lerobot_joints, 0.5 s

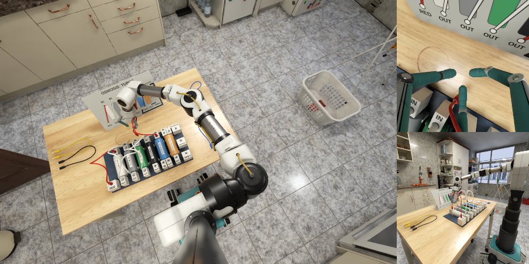R joints 82 2 -103 46 -77 63 -41, 639 157 75, 3 25 -97, -13 -96 -25, 27, tips 0 -20 199, 17 10 200, -18 10 199. Torso joints 382. Base. Camera 48 -28 1121, 32 -16 -93, -44 -90 0
{"j1.pos": 82.3, "j2.pos": 1.8, "j3.pos": -103.3, "j4.pos": 46.3, "j5.pos": -77.3, "j6.pos": 62.7, "j7.pos": -40.7, "grip.pos": 15, "thumb_x.pos": 0.0, "thumb_y.pos": -20.0, "thumb_z.pos": 199.3, "index_x.pos": 17.0, "index_y.pos": 9.6, "index_z.pos": 199.6, "middle_x.pos": -17.5, "middle_y.pos": 10.0, "middle_z.pos": 199.4, "t1.pos": 382.2, "forward.pos": 0.0, "left.pos": 0.0, "turn_left.pos": 0.0}

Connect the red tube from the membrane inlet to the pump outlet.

{"j1.pos": 82.6, "j2.pos": 1.3, "j3.pos": -103.1, "j4.pos": 45.5, "j5.pos": -77.1, "j6.pos": 63.1, "j7.pos": -41.1, "grip.pos": 16, "thumb_x.pos": 0.0, "thumb_y.pos": -20.5, "thumb_z.pos": 199.2, "index_x.pos": 16.7, "index_y.pos": 9.6, "index_z.pos": 199.2, "middle_x.pos": -18.0, "middle_y.pos": 10.4, "middle_z.pos": 199.5, "t1.pos": 382.2, "forward.pos": 0.0, "left.pos": 0.0, "turn_left.pos": 0.0}
